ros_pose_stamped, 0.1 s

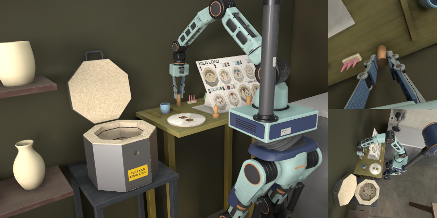R 600 132 987, 14 -1 -99, 5 100 0, 23. Base. Camera -823 891 1370, 87 -40 -28, -43 -90 -5
pose: {position: {x: 0.6000, y: 0.1322, z: 0.9867}, orientation: {x: 0.026, y: 0.997, z: -0.004, w: 0.069}}
gripper: {position: 0.0233}
base: {forward: 0.0000, left: 0.0000, turn_left: 0.000}

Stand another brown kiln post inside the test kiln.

pose: {position: {x: 0.6000, y: 0.1322, z: 0.9927}, orientation: {x: 0.026, y: 0.997, z: -0.004, w: 0.069}}
gripper: {position: 0.0000}
base: {forward: -0.0001, left: -0.0001, turn_left: 0.000}
